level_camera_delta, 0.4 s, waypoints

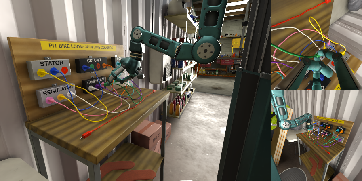R -114 130 593, -77 63 -14, -62 -78 -11, 20, tips 0 29 106, 11 6 152, -12 7 153. Base. Camera 267, 0 27 96, 100 2 0

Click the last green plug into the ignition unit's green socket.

R474456587500556500486t500500500i482489489m519489488 B500500500
